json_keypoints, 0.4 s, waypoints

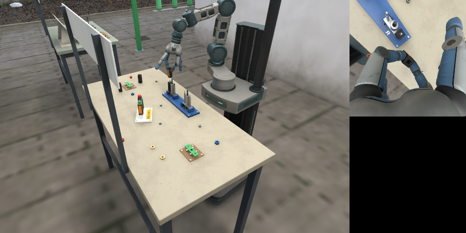R 285 -254 165, 32 2 -95, 7 -100 1, 16, tips 0 -18 156, 106 0 152, 0 16 157, -97 0 156. Base. Camera 1042 829 732, -48 -66 -58, -80 60 -2
{"arm": {"points": [246.5, -256.3, 279.1, 283.6, -236.6, 165.3, 286.1, -272.4, 165.6], "thumb": [0.0, -18.4, 156.5], "index": [106.0, 0.0, 151.9], "middle": [0.0, 16.5, 157.1], "ring": [-97.3, 0.0, 155.9]}, "base": [0.0, 0.0, 0.000]}

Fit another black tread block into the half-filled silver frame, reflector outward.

{"arm": {"points": [274.0, -245.1, 303.7, 293.7, -210.0, 190.2, 308.7, -224.8, 190.2], "thumb": [0.0, -7.8, 151.1], "index": [105.6, 0.0, 152.6], "middle": [0.0, -1.1, 147.2], "ring": [-97.5, 0.0, 155.6]}}
